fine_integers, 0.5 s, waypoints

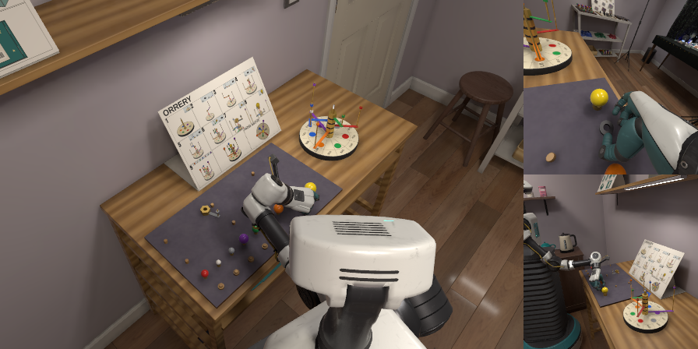R 538 -349 826, 32 -18 -93, -49 -87 0, 23, tips 17 21 106, 17 73 107, 7 43 74, -10 40 66, -21 39 60. Base. Camera -113 196 1902, 57 -35 -75, -52 -85 0
53763,-34860,82616,28956,-7545,5514,2273,1674,2067,10609,1699,7334,10740,658,4346,7371,-972,4048,6607,-2100,3923,5961,0,0,0

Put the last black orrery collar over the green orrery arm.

54274,-35136,80734,28962,-7535,5568,2285,1666,2051,10609,1701,7339,10736,660,4347,7381,-981,4065,6528,-2158,3922,5979,1,-11,-1
